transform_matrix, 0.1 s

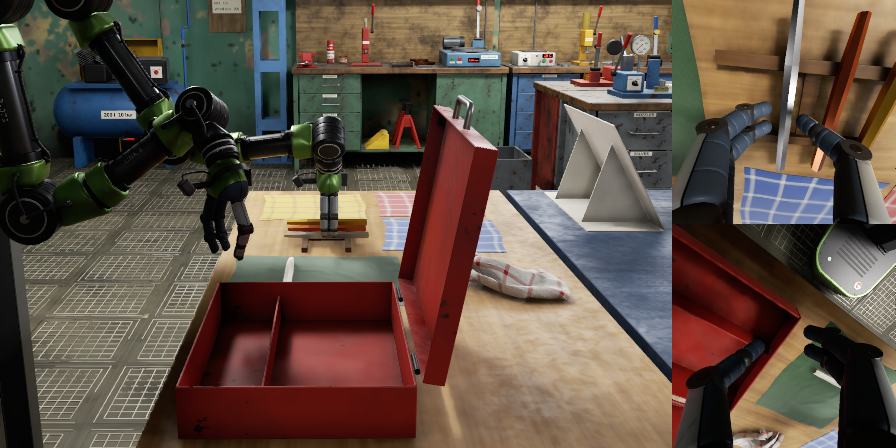R 464 -257 145, 0 -1 -100, -64 77 -1, 43, tips 0 -30 145, 12 30 147, -12 30 147. L 622 243 38, 0 0 -100, -2 100 0, 26, tips 0 22 145, 12 -22 147, -12 -21 147. Base. Camera 671 -1552 545, -2 96 -27, 100 2 0
right matrix: -0.767 -0.641 0.000 0.464 -0.641 0.767 -0.006 -0.257 0.004 -0.005 -1.000 0.145; gripper: 0.043; thumb: 0.000 -0.030 0.145; index: 0.012 0.030 0.147; middle: -0.012 0.030 0.147
left matrix: -1.000 -0.021 -0.005 0.622 -0.021 1.000 -0.003 0.243 0.005 -0.003 -1.000 0.038; gripper: 0.026; thumb: 0.000 0.022 0.145; index: 0.012 -0.022 0.147; middle: -0.012 -0.021 0.147
base: 0.000 0.000 0.000

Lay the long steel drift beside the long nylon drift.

right matrix: -0.767 -0.641 0.001 0.464 -0.641 0.767 -0.006 -0.257 0.004 -0.005 -1.000 0.145; thumb: 0.000 -0.031 0.145; index: 0.012 0.029 0.146; middle: -0.012 0.029 0.146
left matrix: -1.000 -0.021 -0.003 0.622 -0.021 1.000 -0.003 0.243 0.003 -0.002 -1.000 0.024; thumb: 0.000 0.022 0.146
